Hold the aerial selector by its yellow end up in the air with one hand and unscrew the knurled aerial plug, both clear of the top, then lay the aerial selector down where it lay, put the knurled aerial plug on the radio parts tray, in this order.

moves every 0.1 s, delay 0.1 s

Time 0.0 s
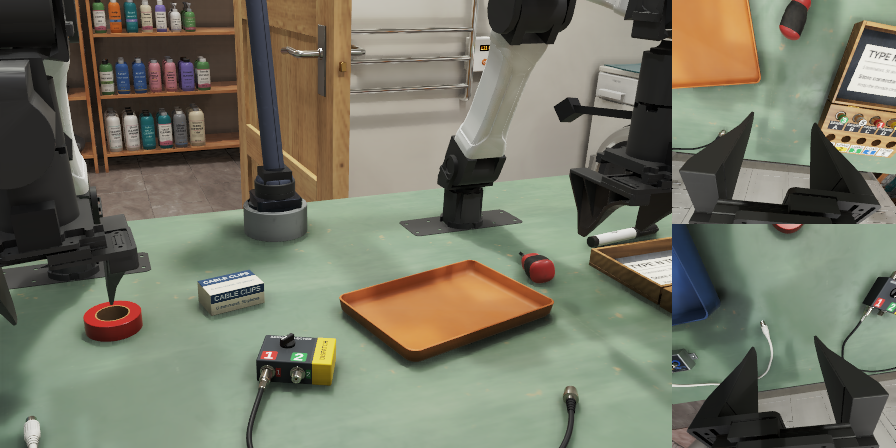C521 R441569376501600502595498532075 L579568424498600499593502537075

hold
R502497498498499497500 L496499497497504501500
R505494495495498492500 L490497492493511502500
R506491495493497489500 L482497488490519503500
R507489496493497487500 L473497485488525505500
R505487497492497487500 L466495484487530505500
R505485497492497488500 L463494483487531506500
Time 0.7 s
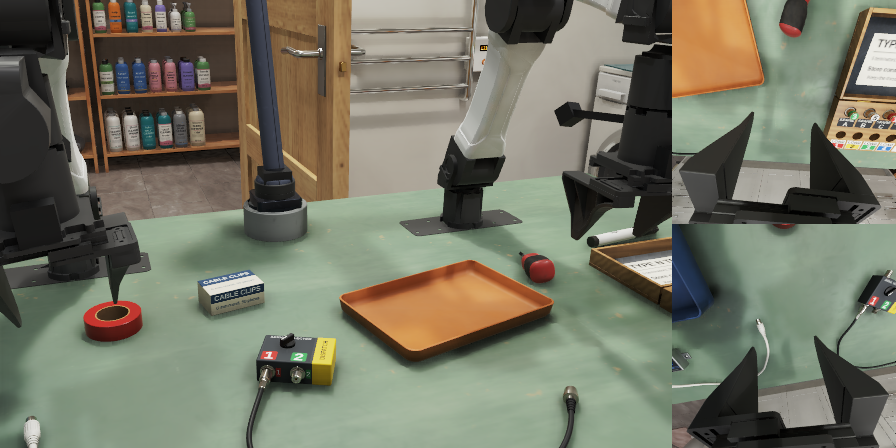C521 R442568376508600499594493533075 L574570422495600496598506518075

R505486498493497489500 L465494484487530506500
R506488498494497489500 L466496486488528506500
R505489499494497489500 L467497488489527506500
R505489499494497489500 L467497488489527505500
R504488499494497489500 L467496488489527505500
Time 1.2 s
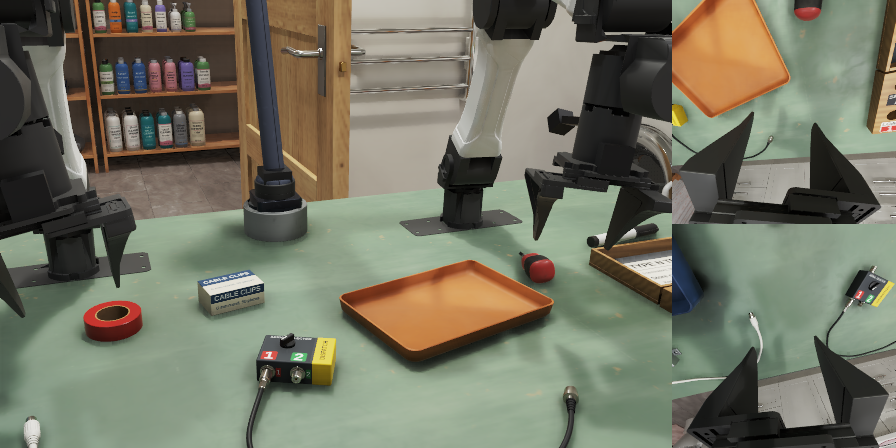C521 R443566375517598495592486535075 L563570418487599490598512487075

R505487499493497488500 L467495488488527505500
R505487499493497488500 L467496488489526506500
R505488499493497489500 L467496489489526506500
R505488499493497489500 L467500489490526506500
R506488499493497489500 L467505489492527506500
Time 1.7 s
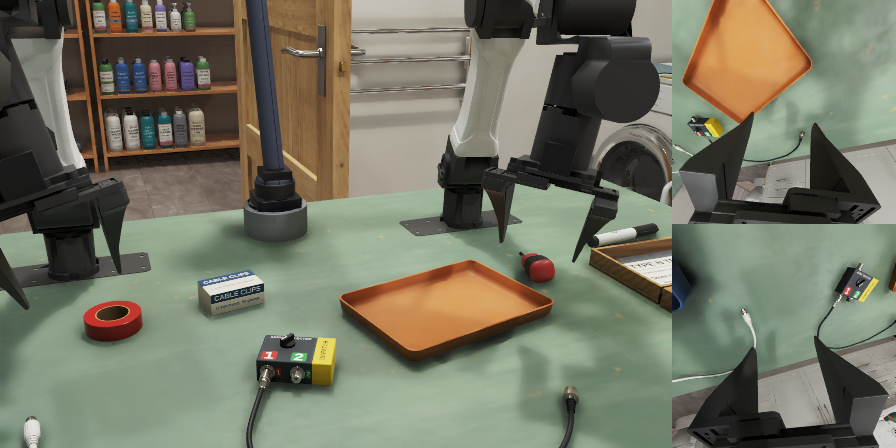C521 R444563376527596491590478538075 L552571415479597488590514460075

R505488499493497489500 L466506487493527506500
R505487499493497489500 L466505484492527506500
R505487499493497489500 L466504482491527506500
R505487499493497489500 L466503481491527507500
R505488499493497489500 L466503480490527507500
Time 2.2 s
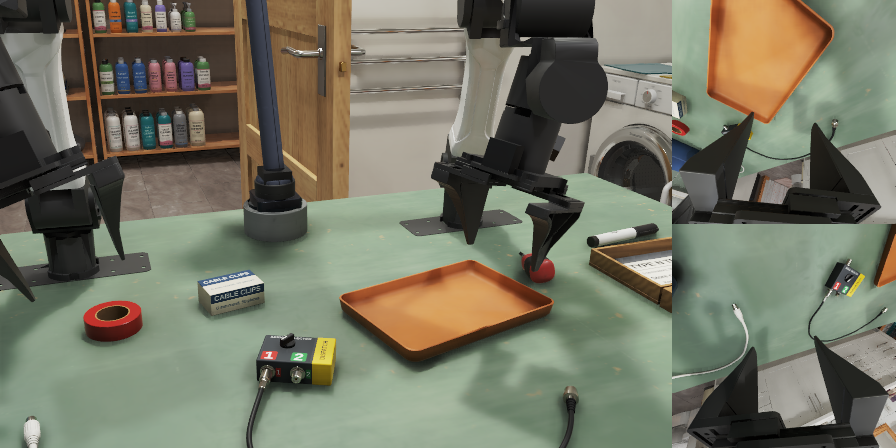C521 R446561376536593488587472540075 L542572413471595489575515435075

R505488499493497489500 L466502480490527507500
R504488499493497489500 L465502481490527507500
R504488499493497489500 L464502482491527507500
R504487499493497489500 L464503484492527507500
R505487499493497489500 L465503487493527506500
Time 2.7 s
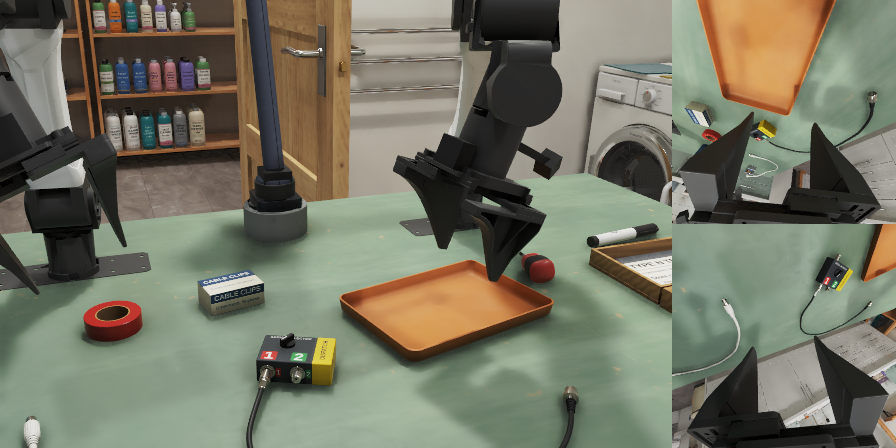C521 R447559376544588485584465542075 L532572410463592491553513416075

R505487499492497489500 L466504492494526506500
R504487500492497489500 L466504497496526506500
R504487500492497489500 L466505497496526506500
R503487499493497489500 L466504494495527506500
R504487498493497489500 L466504492495527507500
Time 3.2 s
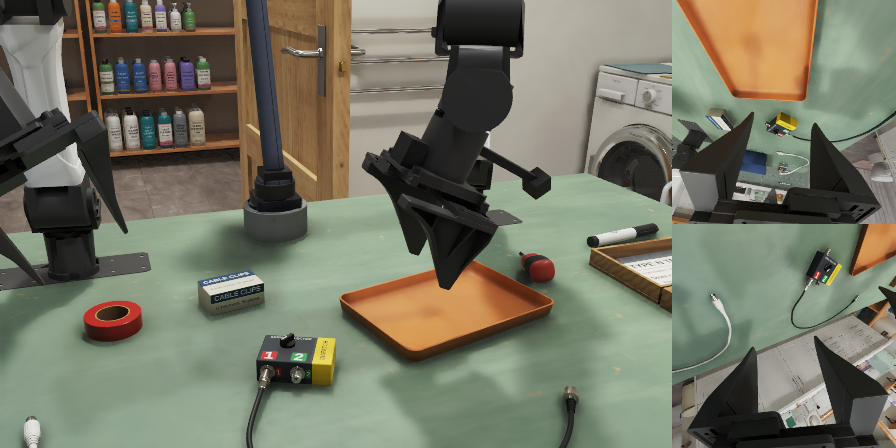C521 R447556376553583482580459545075 L522573408457590496528509404075

R504488498493497489500 L466505492495527507500
R504488500493497489500 L466506492495527507500
R504487500492496489500 L466509493496527506500
R504487501492497490500 L465512490496526506500
R504487500492497490500 L464516486496524505500
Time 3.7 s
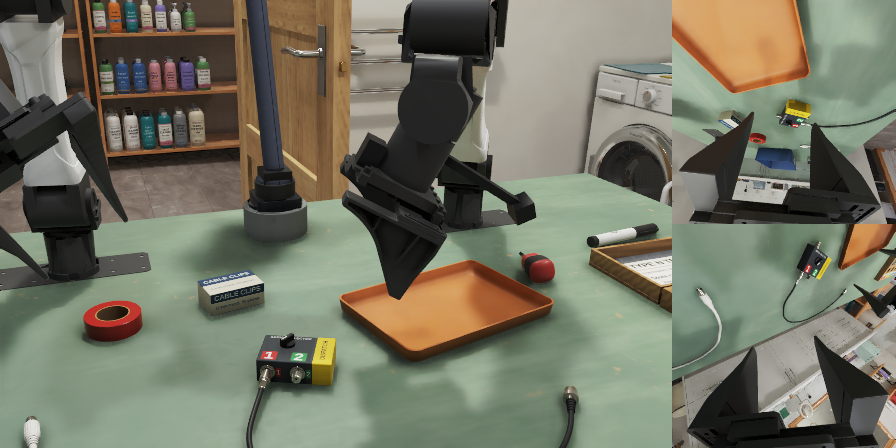C521 R448554376561577480575453547075 L511574404452588502500502400075

R503488501 L466519480496517505500
R502490501494498493500 L470522473496509504500
L477522475
R499494501 L484519481499501502500
L488515486500501502500
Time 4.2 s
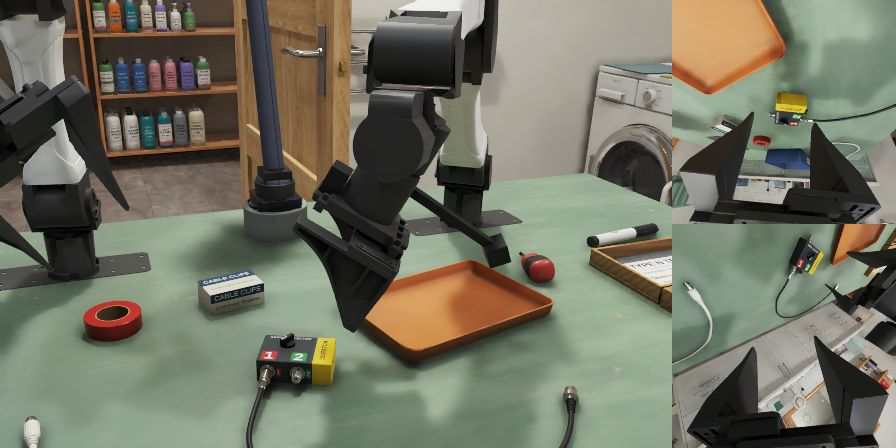C521 R449553376565573479571450549075 L504580397450586505488498401075

R499495501 L489512490
R499495501 L490509491
hold
hold
hold
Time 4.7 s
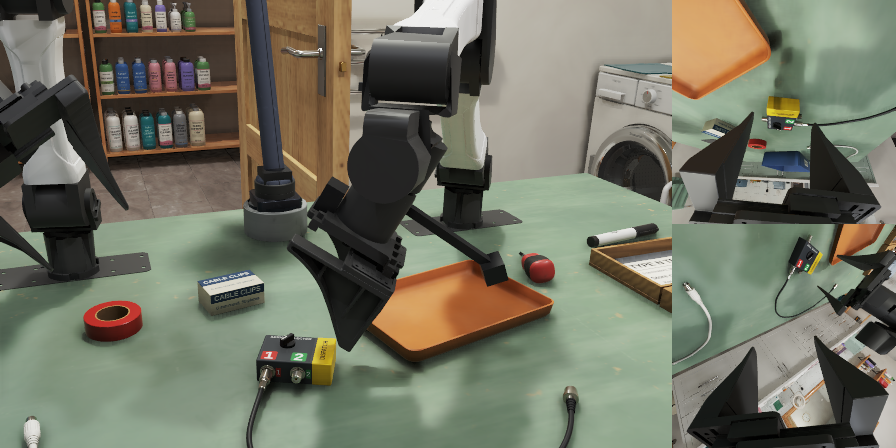C521 R449553376566572479571450549075 L503582395450586505488498401075

L490507496500500502500
L483518495502494504500
L476530493504489505500
L474540496505490505500
L477546503507493503500
L482543507507497501500
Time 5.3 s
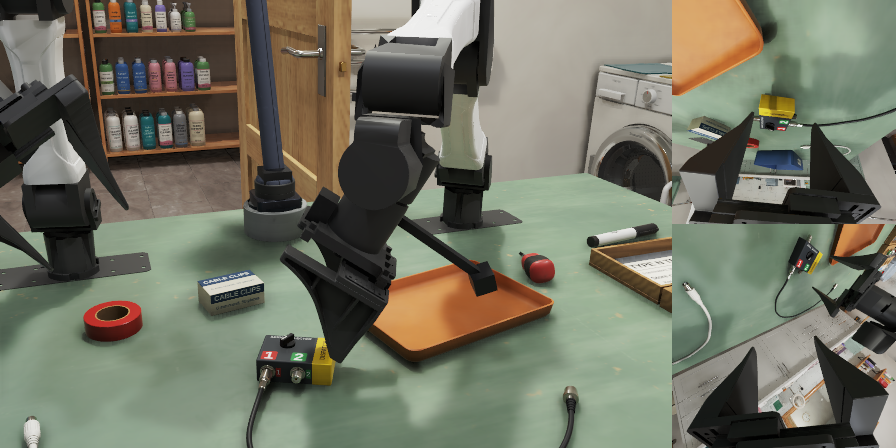C521 R449553376566572479571450549075 L499587393447585502495499400075

L487535508505499499500
L490526507504500499500
L491521506
L493519506
L495520506504500499500
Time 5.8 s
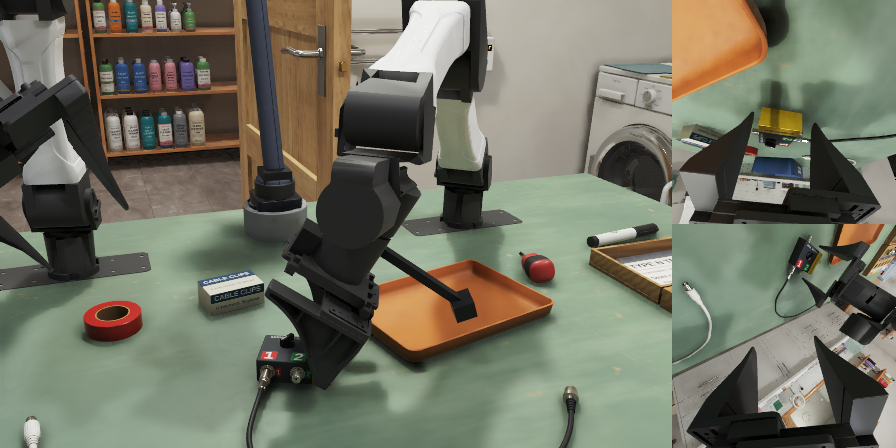C521 R449553376566572479571450549075 L496592395448585503496501400075

hold
L497518506
hold
hold
L497516505504500499460
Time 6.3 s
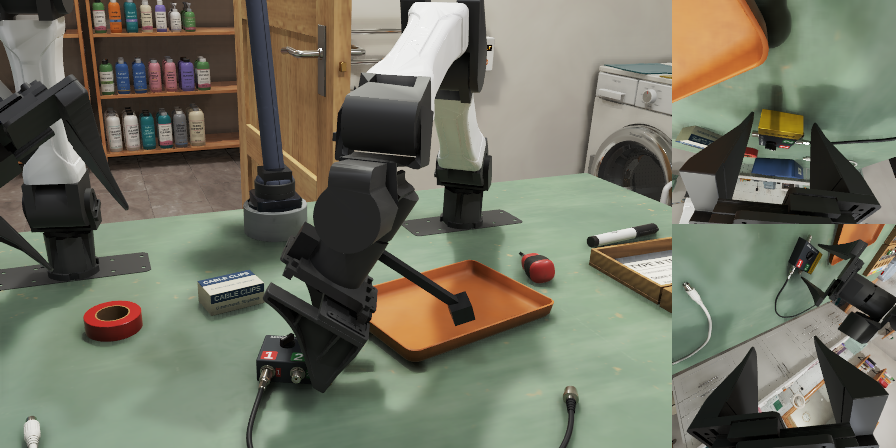C521 R449553376566572479571450549075 L496593395448585504496502400075

L497516505504500499460
L497516505504500499460
L497516504503500499490
L497516504503500499490
L497516504503500499490
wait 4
R499494500496499498495 L497492506501500501500
R501494500496500498490 L498469507500501503500
R508491502498505500500 L500453506496499506500
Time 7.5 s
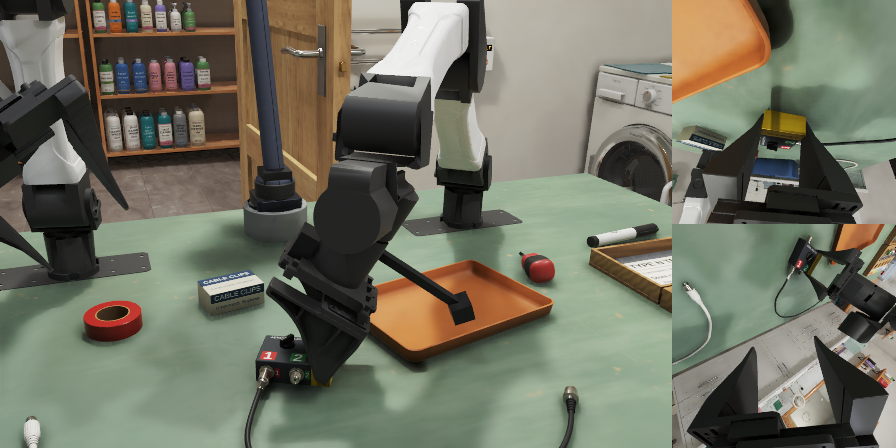C521 R449553376566572479571450549065 L496593395448585504496502400050

R518487504499509501495 L501439504492498508500
R531478508498510500500 L502426499485496512500
R543469510497508499495 L502419494478495516500
R547468513496506498500 L504422492474494519500
R547469513497506498494 L508431490472493520500
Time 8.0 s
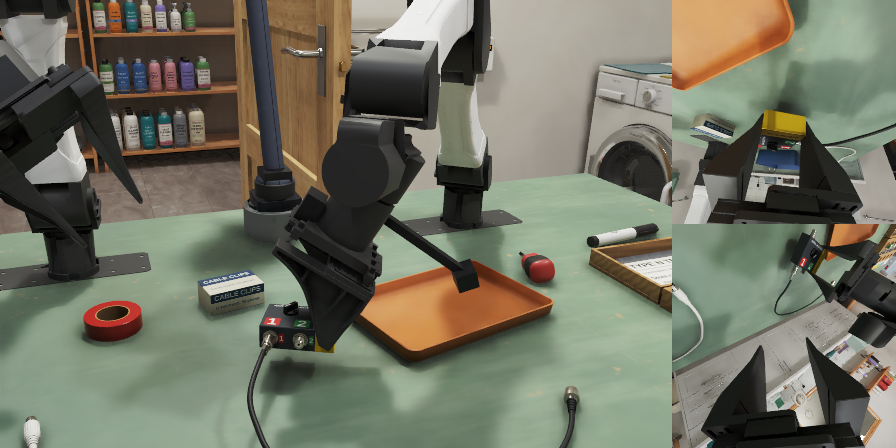C521 R458548380565572477572450547055 L498580398444583497498495400050

R546471512 L510440492473493520500
R546471510497506499495 L509447494474494519500
R547475510498506500500 L508448494474495518500
R546479510500506501495 L508446494474495518500
R544483513502506502500 L508444495474496518500
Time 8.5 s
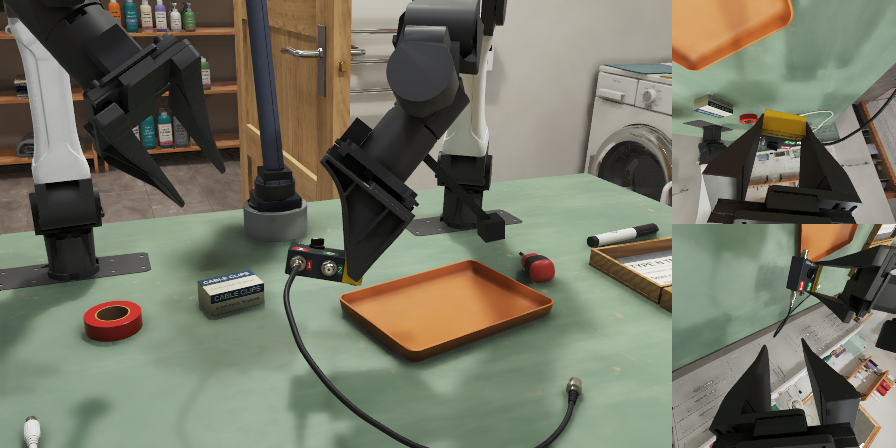C521 R475542388565573478572449547039 L505567401434571475509474404050

R542489516504506504495 L509442496473496518500
R545490514504506503500 L510442497473496518500
R549489511501505501500 L509443498474496517500
R552491504499504499500 L509449500476496516500
R552497499497502497500 L508456502479497513500
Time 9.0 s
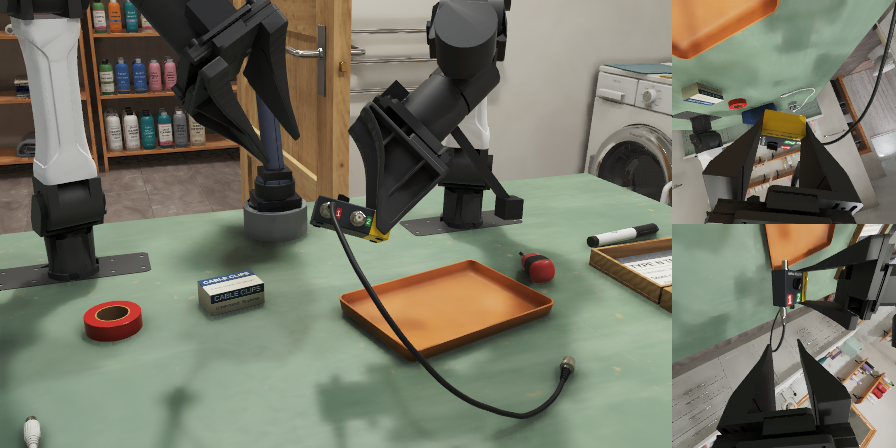C521 R492536394565573479572449547034 L511557403428555457520458412050

R543509496497501498500 L506467504485498509500
R532518494499500500497 L504476504490500506500
R521519494500501501497 L501480502
R514517494500501501500
R510515496500501501500
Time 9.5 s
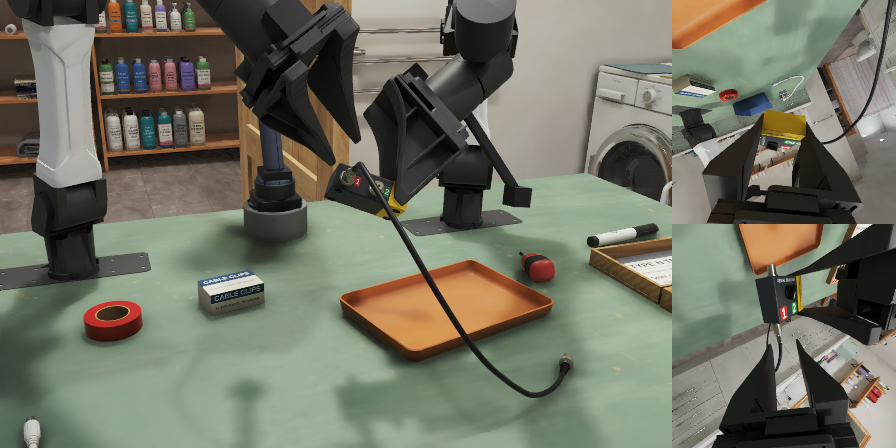C521 R503539396566573480571449549031 L514554406427548451526453415050

R508513498501501501500 L498480498
R506514499
hold
hold
R508502500500499494497
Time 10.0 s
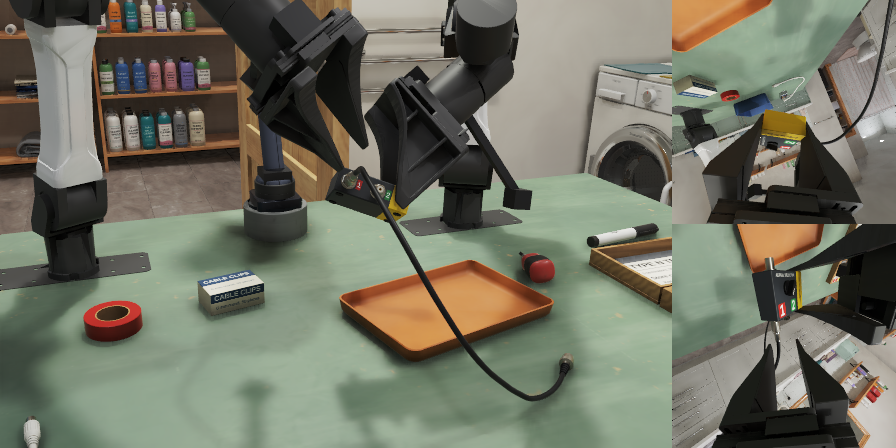C521 R504540395566572479571449549031 L514555406427549451526454415050

R512491500499497486494
R514484502499494478500
R514475504499492472500
R513469504499492467500
R511469503499492466500
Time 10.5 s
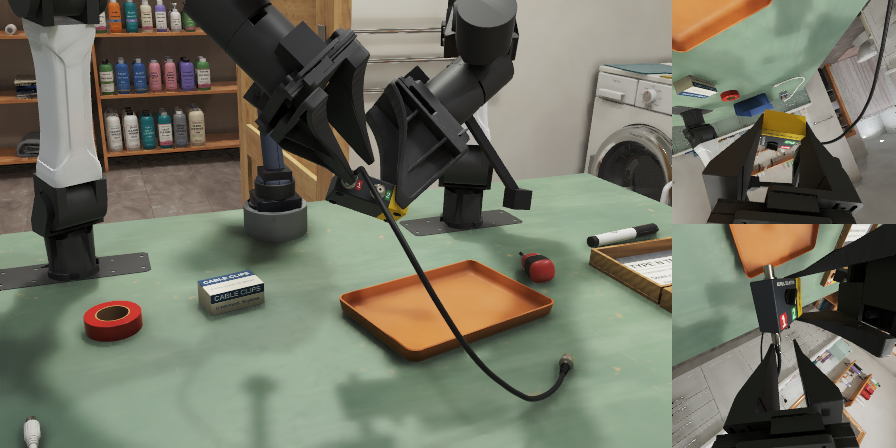C521 R507542396574565483563441550025 L514555406427549451526453415050

R511473505499491467500
R511477507499491469500
R509482508500492473500
R507487509501493478500
R503492509502494483500
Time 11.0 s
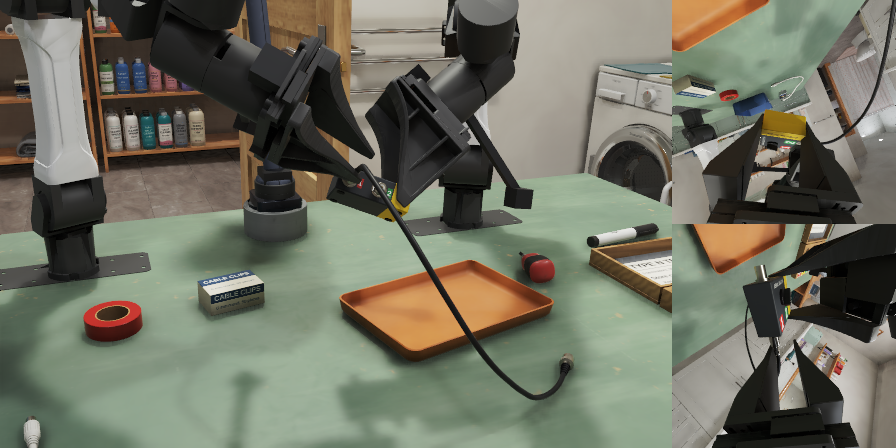C521 R508542396590543489542425552025 L514554406427548451526453416050

R500496509502496489500
R498500509503497493500
R497503508
R496505508504498498500
R495506508
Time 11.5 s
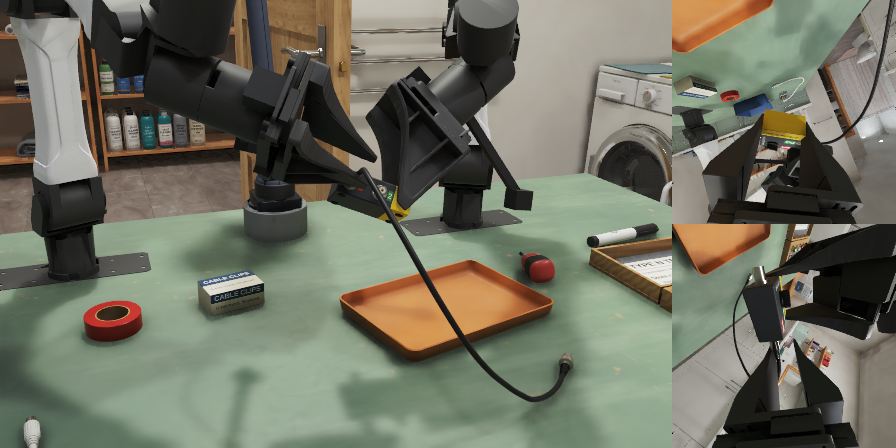C521 R509543396594534491534422552025 L514555406428549451526454415050

R495506507
R495504507504498500500
hold
R497500504503499499475
hold
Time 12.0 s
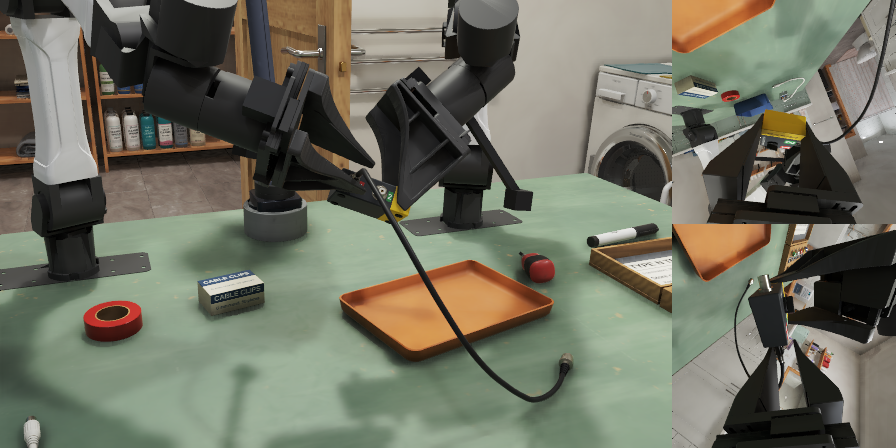C521 R508545397594534493533421551025 L514555406428549452526454415050

hold
hold
R499498505502498498500 L496479495492502504500
R500497506503494493500 L490482492491507509500
R502494507503489487500 L484483490490512515500
R502489509502484480500 L480481490486516521500
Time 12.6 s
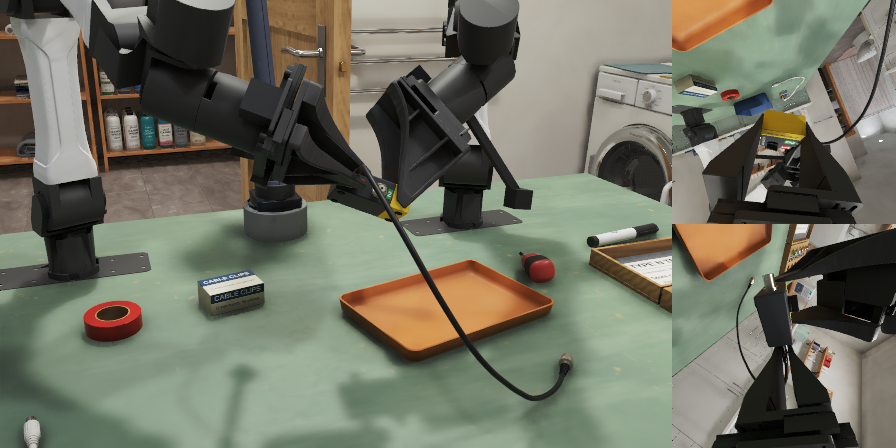C521 R508545397594533493533420551010 L514554406427548452526454415050

R501486510502481476500 L478480490483520526500
R500485512501479473500 L479480494482522528500
R498485512501478472500 L480481498482522529500
R497498507504482476500 L485496498487519527500
R497514503508486481500 L491512498494514523500
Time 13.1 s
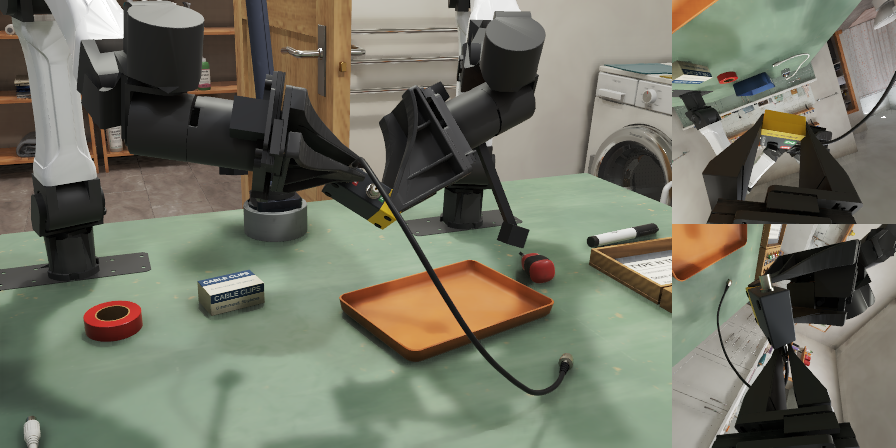C521 R508542397599510508504414551010 L511556404412524460526453416050

R497519501508491488500 L495514499
L497506501497507511500
L497492501495505507500
hold
hold
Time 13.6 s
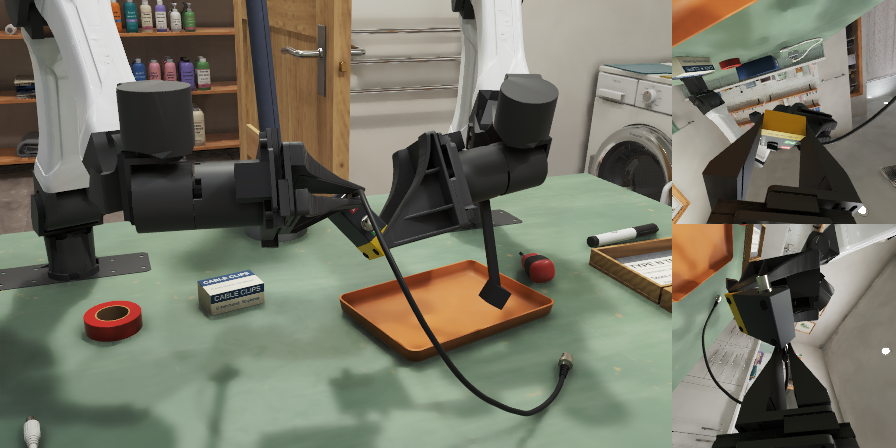C521 R508547397599498516491410543010 L509563404406511467526459413050

hold
hold
hold
hold
R499503495498504506520 L504494501497498494500
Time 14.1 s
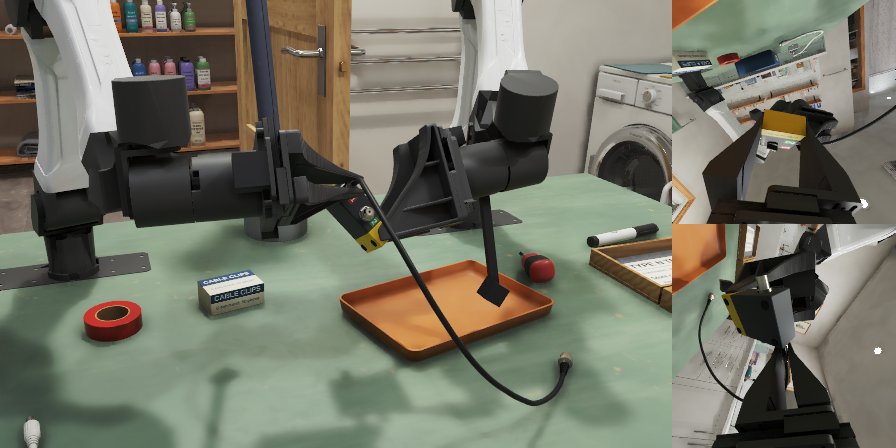C521 R508546397598496517489411544010 L509561404406510468526458413050

R499504490497508513524 L507495503499494487500
R497507491496511521500 L511496507502491480500
R495504494494513525500 L515490507502489475500
R493500496492514527500 L516481505500488472500
R491503499493515530500 L516477504500487471500
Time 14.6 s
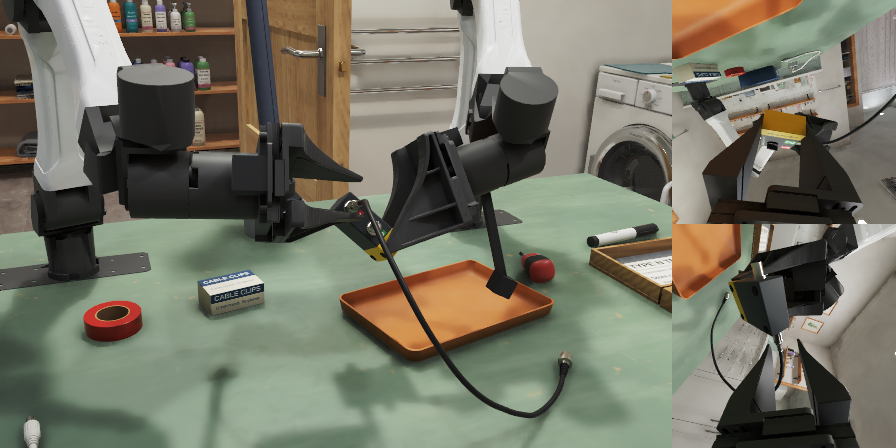C521 R507547395599511510505411546034 L512564406411525462526460412050

R491507501494516532500 L518477505501485470500
R490508501495517533500 L519477506502484470500
R487506499494517533500 L519479504504483470500
R485504497494518532497 L519482503505483471500
R484508496494517532500 L518481501506482471500
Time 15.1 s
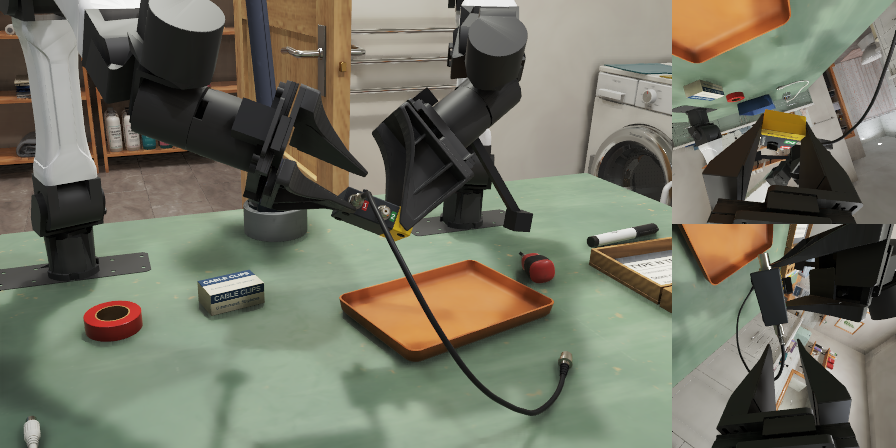C521 R507548395591541493539421547034 L515560409430553453526458413050

R485511496496517533500 L518479501505482471500
R487510498497518532500 L515475500505482471500
R491506498498518529500 L509474498504483473500
R500502498498513520500 L498477494501488481500
R507501499499507512500 L488480492498494490500
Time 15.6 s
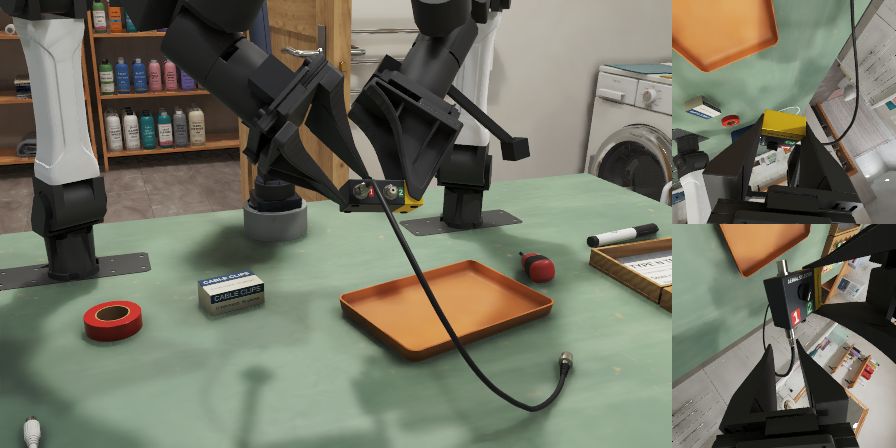C521 R506546395573563475567439543031 L517552409457574448526455415050

R507502499500503507500 L489484492
L492487492497498499500
hold
R502502499501501502500
hold
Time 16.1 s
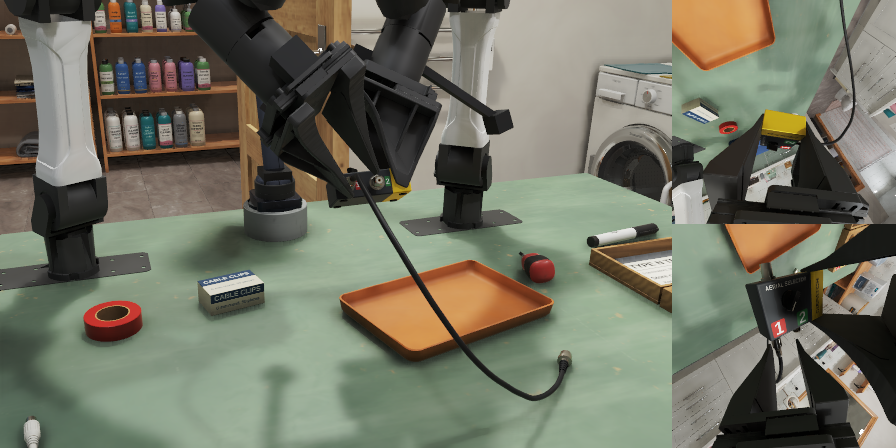C521 R507546395569567472572444542031 L514551409463577448525454415050

hold
hold
R500509505506501501494
R497515510510501501493
R495517511511501501500
R493518510510501502500
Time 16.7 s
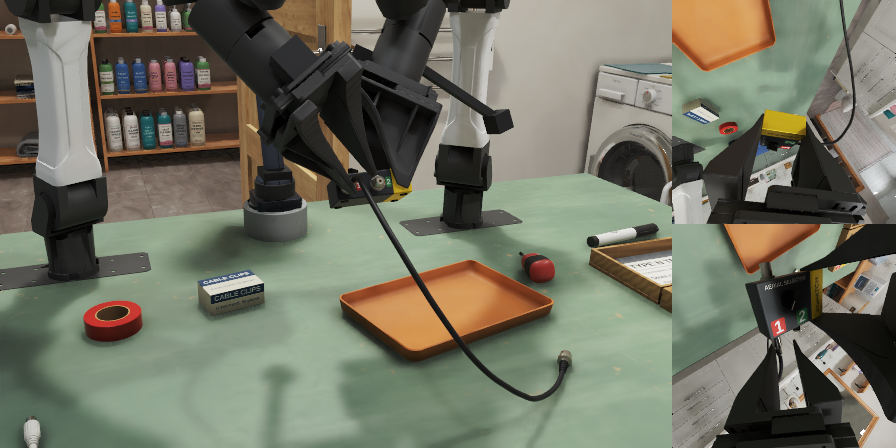C521 R507546395569568474572443540024 L515551409463577448525454415050

R493516508509501502500
hold
R495508504
hold
hold
R495509504505501502476
